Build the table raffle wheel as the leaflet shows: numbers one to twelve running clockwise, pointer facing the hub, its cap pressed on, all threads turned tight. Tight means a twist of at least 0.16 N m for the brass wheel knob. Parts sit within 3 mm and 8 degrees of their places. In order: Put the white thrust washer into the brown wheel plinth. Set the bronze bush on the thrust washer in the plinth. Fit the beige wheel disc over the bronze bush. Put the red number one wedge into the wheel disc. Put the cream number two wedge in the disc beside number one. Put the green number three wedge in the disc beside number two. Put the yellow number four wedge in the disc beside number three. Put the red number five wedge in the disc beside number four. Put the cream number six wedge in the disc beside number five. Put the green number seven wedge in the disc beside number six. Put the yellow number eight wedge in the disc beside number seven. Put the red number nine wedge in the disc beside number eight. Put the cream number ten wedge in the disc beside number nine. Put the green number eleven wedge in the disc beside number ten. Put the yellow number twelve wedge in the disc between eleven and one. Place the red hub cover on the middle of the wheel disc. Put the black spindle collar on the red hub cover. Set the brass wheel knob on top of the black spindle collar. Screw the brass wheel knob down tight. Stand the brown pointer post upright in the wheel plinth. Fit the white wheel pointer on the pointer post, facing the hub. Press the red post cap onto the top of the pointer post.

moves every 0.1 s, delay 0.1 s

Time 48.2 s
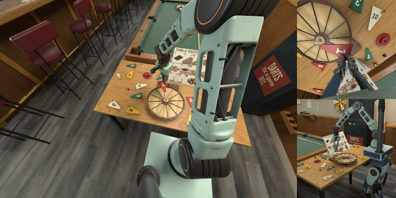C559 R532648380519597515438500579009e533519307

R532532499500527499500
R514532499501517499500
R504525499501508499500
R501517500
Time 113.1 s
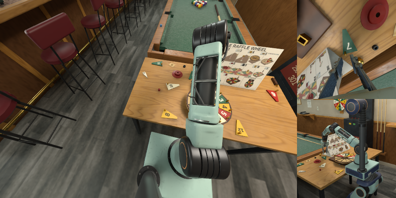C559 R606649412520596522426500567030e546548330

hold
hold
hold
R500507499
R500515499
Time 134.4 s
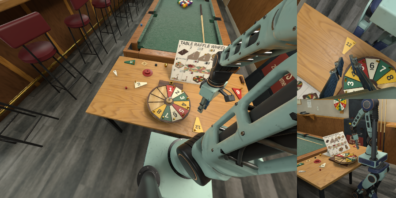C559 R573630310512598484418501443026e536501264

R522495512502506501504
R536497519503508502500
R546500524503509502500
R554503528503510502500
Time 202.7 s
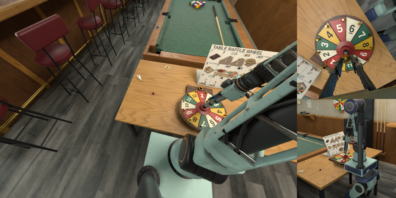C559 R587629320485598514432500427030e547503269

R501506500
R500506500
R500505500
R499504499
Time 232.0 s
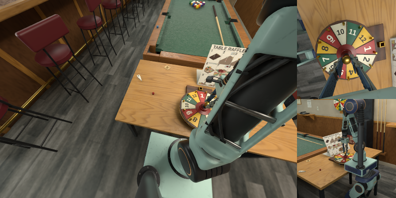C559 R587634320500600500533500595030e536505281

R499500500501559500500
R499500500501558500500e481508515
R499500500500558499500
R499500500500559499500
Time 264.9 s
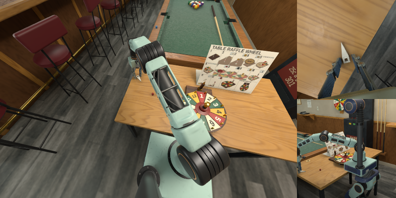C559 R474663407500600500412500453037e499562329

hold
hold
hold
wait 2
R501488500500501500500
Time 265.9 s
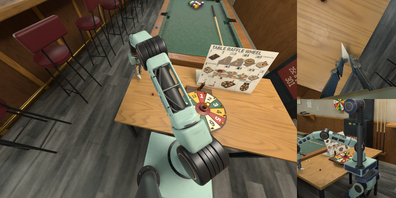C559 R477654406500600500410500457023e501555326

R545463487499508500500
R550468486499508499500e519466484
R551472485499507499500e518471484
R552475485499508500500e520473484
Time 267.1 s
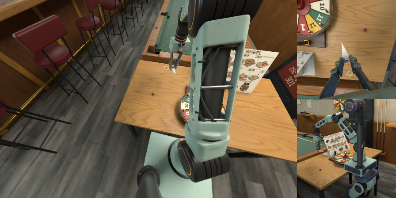C559 R544620386500600500400500490023e528519305

R558492484500508500500
R557494483500508500500e516498497
R556496483500508499500
R558500483499508499500
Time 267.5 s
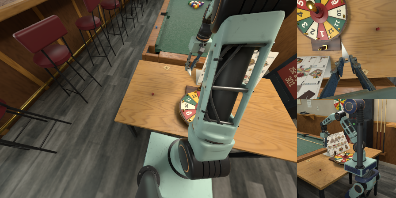C559 R568617378499600500400499502023e536516302

R558504483499508499500
R552510485500508500500
R547516486500509499500
R534522490500508499500
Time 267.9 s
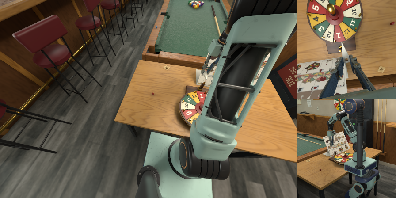C559 R593618370499600500401499514023e546518304

R521525494500506499500
R509521497500503499500
R502515499
hold
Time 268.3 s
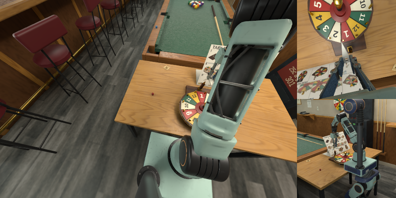C559 R604628367500600500403500523023e551522308

R500502500
hold
hold
hold
R492501499
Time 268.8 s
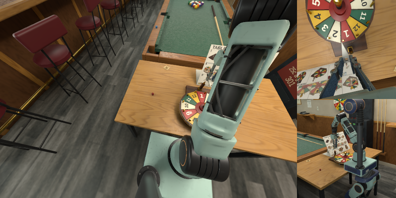C559 R604630367500600500403500523023e551522308

R485502497
R484502496
R488503496
R493505498500500501500
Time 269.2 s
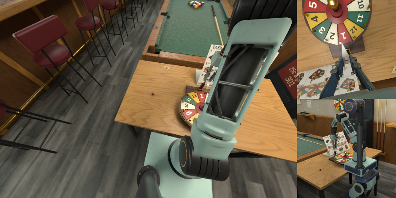C559 R599631366501600500403501523023e549520307

R498507499
R500508500
R500507500
R500506500
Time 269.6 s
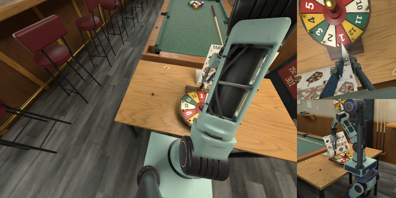C559 R597634365500600500403500523023e548521307

R500506500
R500505500
R500504500
R500504500
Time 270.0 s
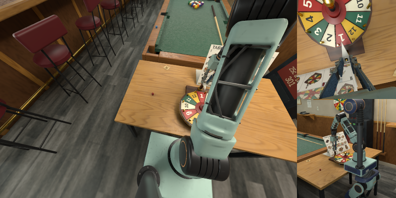C559 R597636365500600500403500523023e549522308

R500503500
R500502500
hold
hold
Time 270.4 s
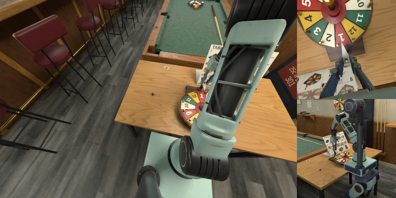C559 R597637365500600500403500523023e549522309

R500500500500500500517
hold
hold
hold
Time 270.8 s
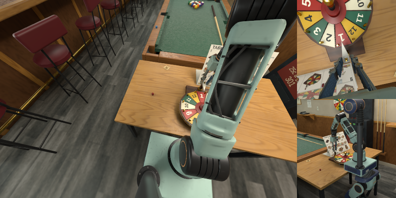C559 R597637365500600500403500523035e549522308

hold
hold
hold
hold
R500488500e495496497
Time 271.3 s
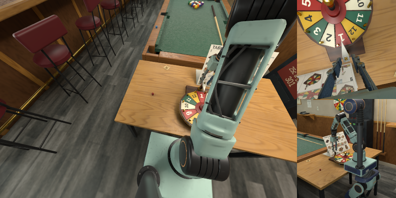C559 R597637365500600500403500523040e549522308

R498474500500500500497
R487464500
R475464499
R458476497
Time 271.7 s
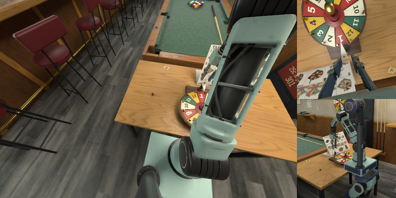C559 R593626365500600500403500523037e546518304

R445493496
R439505496500499500500
R439511496
R439515496
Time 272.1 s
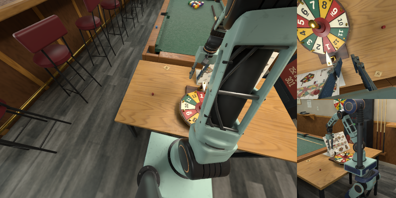C559 R569623364500600501403500523037e536512295

R440518497
R442520496
R443521496e478503501
R442523496
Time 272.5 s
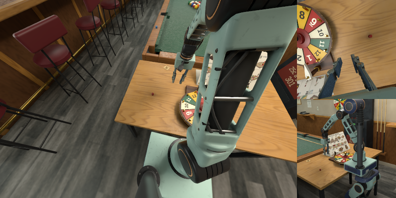C559 R543631362500600500403500523037e528511293

R443524496500499501500
R446525496
R450524497
R458522497
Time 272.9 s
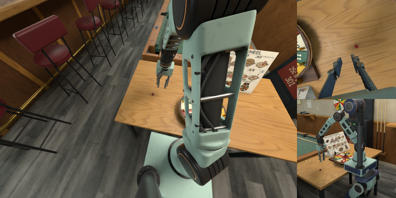C559 R518642361500600500402500522037e517514295

R467520498
R481516499
R491512499
R496507499
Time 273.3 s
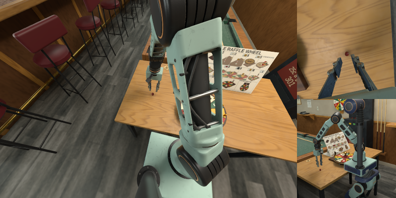C559 R506650360500600500402500522037e510518298

hold
hold
R501500500500499500500
hold
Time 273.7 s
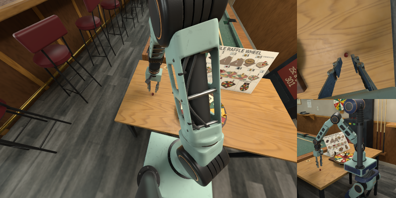C559 R505652360500600500402500522037e510519299

R500500500500500500500
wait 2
R500508500
R500516499
R500519498
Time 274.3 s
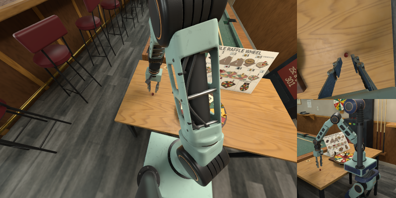C559 R505653360500600500402500521037e510519300

R500519499
R500515500
R500510500
hold
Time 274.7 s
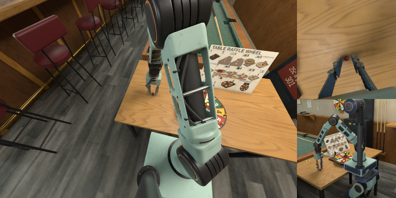C559 R505661360500600500402500521037e508523305

R500501500
hold
R500500500500500500470
hold
hold
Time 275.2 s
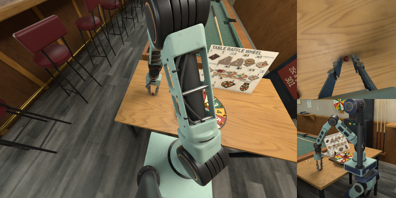C559 R505662359500600500402500521037e508524305

hold
hold
hold
hold
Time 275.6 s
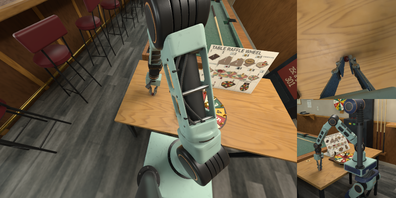C559 R505662359500600500402500521017e508523305

hold
R502488500
R505475501
R516465502
R529462503
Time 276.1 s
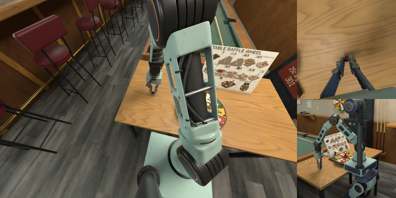C559 R506657360500600500402500521017e510521302

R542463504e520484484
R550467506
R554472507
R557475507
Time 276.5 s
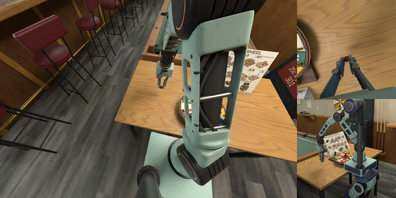C559 R523641361499600501402499521017e519513295

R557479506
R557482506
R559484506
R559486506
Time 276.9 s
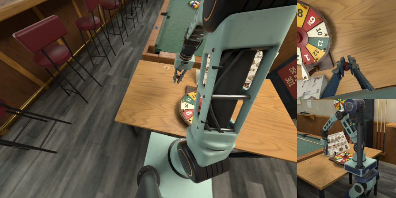C559 R549631364499600500402499521013e529512294

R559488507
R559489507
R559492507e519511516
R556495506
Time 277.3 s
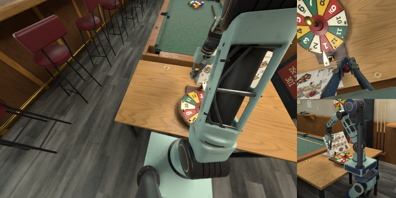C559 R575625366499600500402499521010e539514299

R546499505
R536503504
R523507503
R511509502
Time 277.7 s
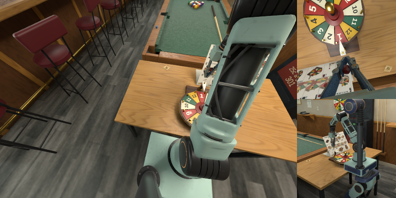C559 R596624369499600500402499521010e547519305

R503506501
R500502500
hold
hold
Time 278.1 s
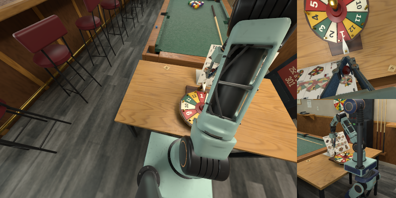C559 R599627369500600500402500521010e549521307

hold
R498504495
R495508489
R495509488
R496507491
